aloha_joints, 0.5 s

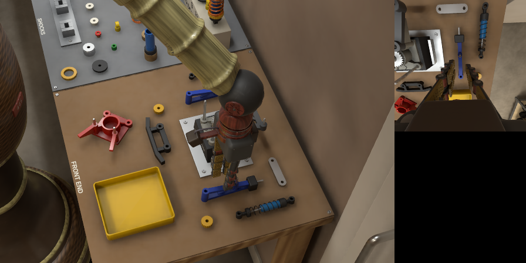R joints 11 43 26 65 -2 48 -37, 719 -143 78, -4 -2 -100, 46 -89 0, 26. Torso joints 340. Camera 738 -822 1191, -7 57 -82, 99 15 2
[0.196, 0.747, 0.451, 1.130, -0.036, 0.838, -0.646, 0.20, 0.340]

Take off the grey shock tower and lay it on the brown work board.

[0.102, 0.605, 0.430, 1.202, -0.007, 0.918, -0.564, 0.56, 0.340]
